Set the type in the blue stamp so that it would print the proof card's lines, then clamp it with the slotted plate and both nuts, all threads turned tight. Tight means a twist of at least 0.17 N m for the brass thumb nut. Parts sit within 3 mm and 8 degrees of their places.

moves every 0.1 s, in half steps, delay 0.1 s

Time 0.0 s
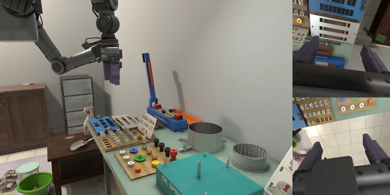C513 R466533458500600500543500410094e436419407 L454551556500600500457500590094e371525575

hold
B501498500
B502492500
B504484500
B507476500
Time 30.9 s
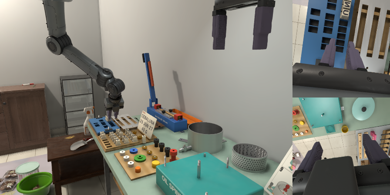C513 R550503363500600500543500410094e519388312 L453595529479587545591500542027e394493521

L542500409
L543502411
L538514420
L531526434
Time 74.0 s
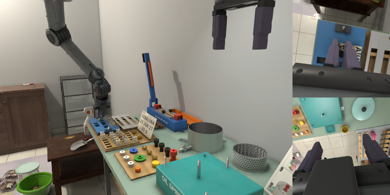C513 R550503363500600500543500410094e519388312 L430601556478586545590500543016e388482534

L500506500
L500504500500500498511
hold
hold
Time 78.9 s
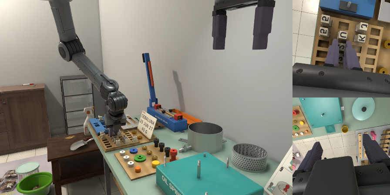C513 R550503363500600500543500410094e519388312 L458605495478586546590500543016e412501508

L500462500
L498452502
L495452513
L488460529500500500500
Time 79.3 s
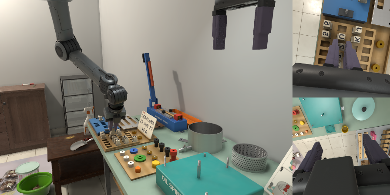C513 R550503363500600500543500410094e519388312 L458596495479587545591500542016e407500511

L476474552
L466488571
L462496580
L462500582
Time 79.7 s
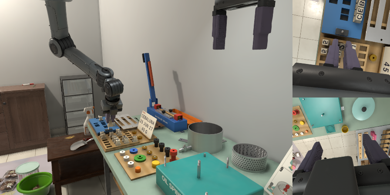C513 R550503363500600500543500410094e519388312 L452591508479587545591500543016e398496517

L462502582
L462500582
L462500580
L464500581
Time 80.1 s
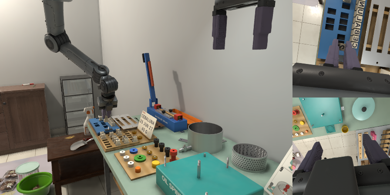C513 R550503363500600500543500410094e519388312 L444591526479587545590500543016e390490524

L464500581
L464500579
L466506571
L473512557
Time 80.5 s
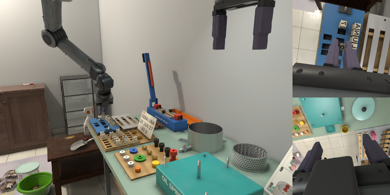C513 R550503363500600500543500410094e519388312 L436591543479587545590500543016e384483531

L482522541
L489530525
L496530511
L498522502
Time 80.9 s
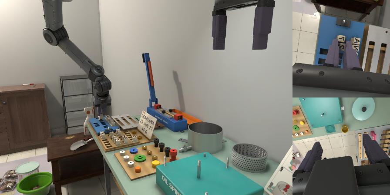C513 R550503363500600500543500410094e519388312 L432598551478587545590500543016e386482533

L500512502
hold
hold
hold
L498502498
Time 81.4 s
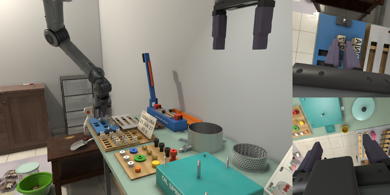C513 R550503363500600500543500410094e519388312 L432599552479587545590500543016e387483533

L498506498
L500510498
L502510500
L500508500
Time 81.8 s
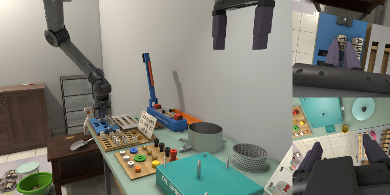C513 R550503363500600500543500410094e519388312 L432601551479587545590500543016e387483532

L500506500
L500506500
L500506500
L500502500500500500511
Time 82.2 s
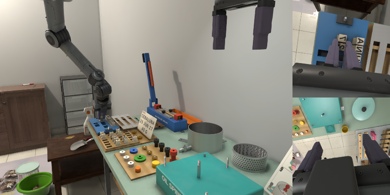C513 R550503363500600500543500410094e519388312 L432602551479587545590500543016e388484532

L500500500
hold
hold
hold
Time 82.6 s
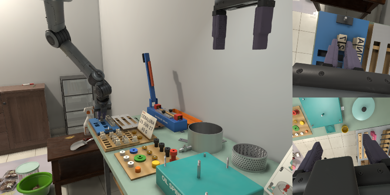C513 R550503363500600500543500410094e519388312 L432602551479587545590500543025e388484532

hold
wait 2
L500486500
L502470498
L506470491
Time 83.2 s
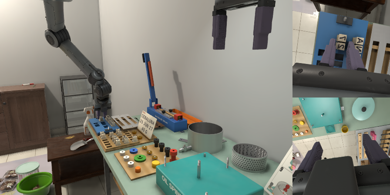C513 R550503363500600500543500410094e519388312 L432600551479587545591500543027e388483532

L517476474
L534484448
L546492429
L552498417
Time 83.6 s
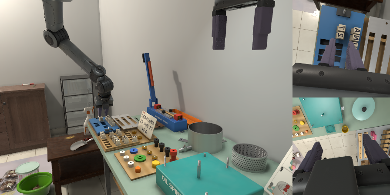C513 R550503363500600500543500410094e519388312 L437595543479587545591500542027e386484531

L552500419
L552500419
L552500419
L552500419
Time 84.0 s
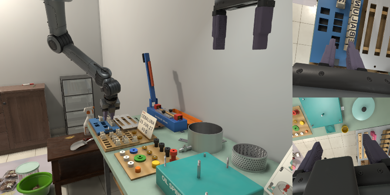C513 R550503363500600500543500410094e519388312 L449595525479587545590500543027e393491524

L551500422
L551500422
L551500420
L552500419
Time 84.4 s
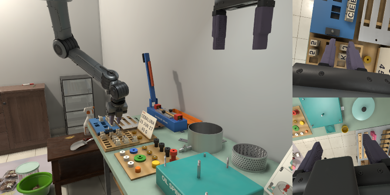C513 R550503363500600500543500410094e519388312 L460595507479587545591500543027e403497516

L553502421
L545514431
L537526443
L523526462
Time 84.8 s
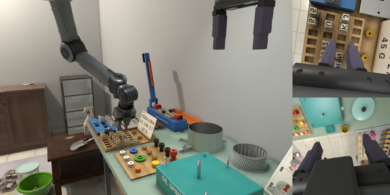C513 R550503363500600500543500410094e519388312 L471597491479586545591500542027e415502506

L512520481
L503512495
hold
hold
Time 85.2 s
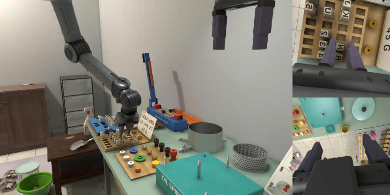C513 R550503363500600500543500410094e519388312 L473601488478586546590500543027e421502501

L500512498
L500522498
L500520500
L500514502
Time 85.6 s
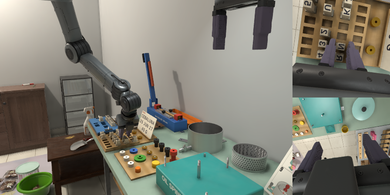C513 R550503363500600500543500410094e519388312 L473604487479587545591500543027e423503500

hold
L500502498
L500500498500500500483
L500500500
hold
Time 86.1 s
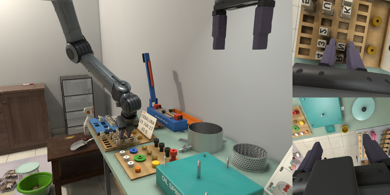C513 R550503363500600500543500410094e519388312 L473605487479587545591500543027e424503499

hold
hold
hold
L500498500
L500490500
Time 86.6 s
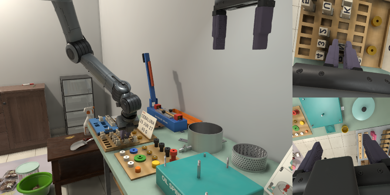C513 R550503363500600500543500410094e519388312 L473605487479587545591500543016e424503499

L500478500
L498462500
L497452503
L493452514
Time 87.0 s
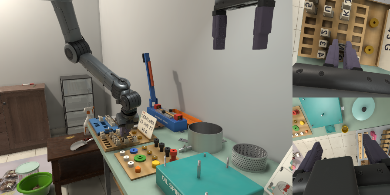C513 R550503363500600500543500410094e519388312 L473600487479587545590500543016e421502501

L481458528
L466474552
L450490574
L444496583
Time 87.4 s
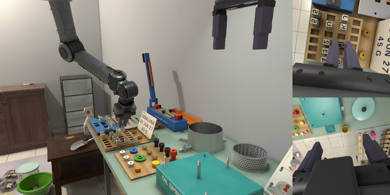C513 R550503363500600500543500410094e519388312 L469591494479587545591500543016e412501508

L446498583
L446502581
L446502583
L444500583
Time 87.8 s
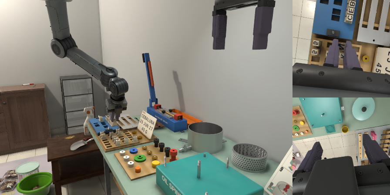C513 R550503363500600500543500410094e519388312 L457591512479587545591500543016e399496518

L446500583
L446500581
L447500579
L452506572
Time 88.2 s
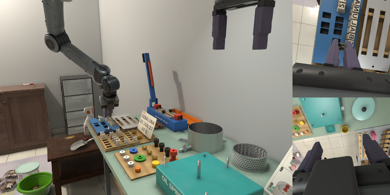C513 R550503363500600500543500410094e519388312 L445591530479587545591500542016e389489526

L461514559
L474522540
L485530524
L492530512
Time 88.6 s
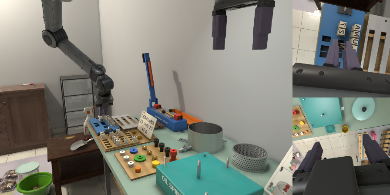C513 R550503363500600500543500410094e519388312 L436594543479587545591500543016e385484531

L497522503
L500510500
hold
L500500500
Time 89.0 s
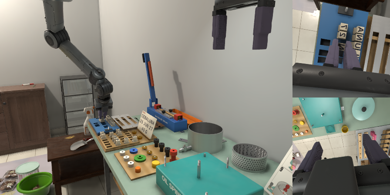C513 R550503363500600500543500410094e519388312 L435599545479587545591500542016e387485531

hold
L500502500
L500506500
L500508498
L500510498
L502510500
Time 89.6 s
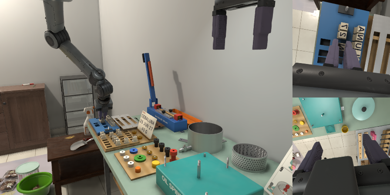C513 R550503363500600500543500410094e519388312 L435600545479586545590500543016e388485530

L500508500
L500506500
L500506500
L500504500498500500511
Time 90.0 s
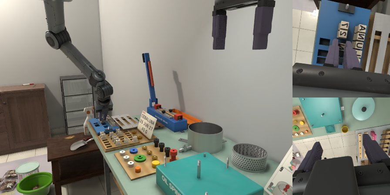C513 R550503363500600500543500410094e519388312 L435602545479587545591500543016e389486530

hold
hold
hold
hold
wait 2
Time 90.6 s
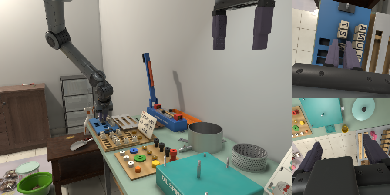C513 R550503363500600500543500410094e519388312 L435602545479587545590500543016e389486530

hold
L500502500
hold
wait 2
L500484500
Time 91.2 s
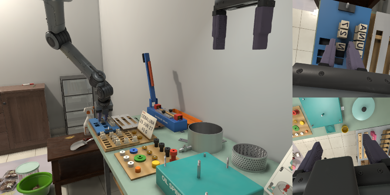C513 R550503363500600500543500410094e519388312 L435603545479587545591501543027e389486530

L502470498
L505468487
L514476468
L528486439
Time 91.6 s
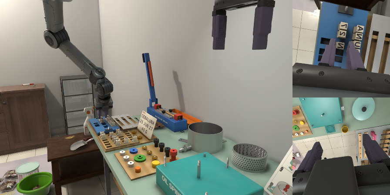C513 R550503363500600500543500410094e519388312 L435597544479587545591500542027e387485530

L541492416
L545496405
L545498403
L543500405
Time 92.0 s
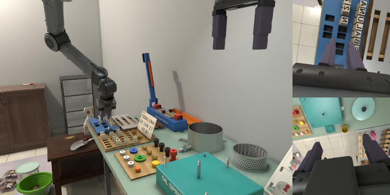C513 R550503363500600500543500410094e519388312 L443595527479587545591500543027e390490525

L544502407
L538514416
L531526432
L521526457
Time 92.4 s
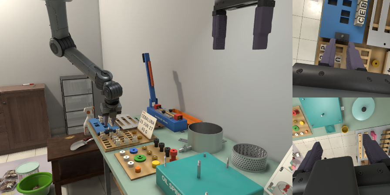C513 R550503363500600500543500410094e519388312 L453597505478587545590500543027e402498515

L512520479
L503512493
hold
hold
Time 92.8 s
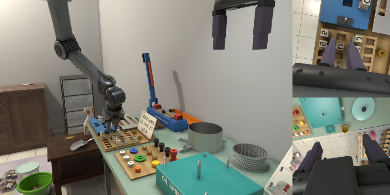C513 R550503363500600500543500410094e519388312 L455601500478587545591501543027e405499513

hold
L498512502
L498522502502500500500
L500520500
